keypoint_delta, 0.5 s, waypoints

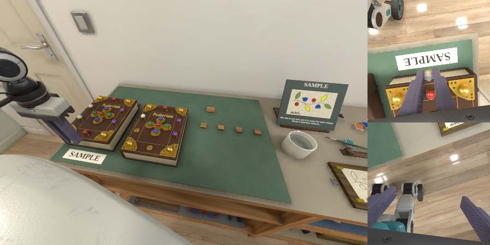R 385 184 -7, 0 100 0, 80 0 -60, 128. L -377 382 289, 0 100 1, -99 0 17, 18. Base. Head 27 46. Camera 479, 0 72 69, 100 0 0

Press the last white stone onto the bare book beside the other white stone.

R500500500 L607475535516500496481500502 B500500500
